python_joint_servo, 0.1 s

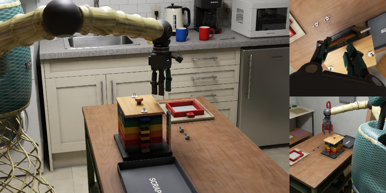R joints 111 32 66 98 106 76 -97, 770 -81 239, 0 0 -100, -39 -92 0, 48. Torso joints 680. Base. Camera 900 -1758 771, -11 94 -32, 99 11 -2
arm.servo_j([1.934, 0.558, 1.157, 1.704, 1.849, 1.327, -1.695])
arm.gripper.move(0.048)
torso.move(0.680)
base.move(0.000, 0.000, 0.000)

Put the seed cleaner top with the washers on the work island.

arm.servo_j([1.961, 0.648, 1.168, 1.846, 1.833, 1.345, -1.903])
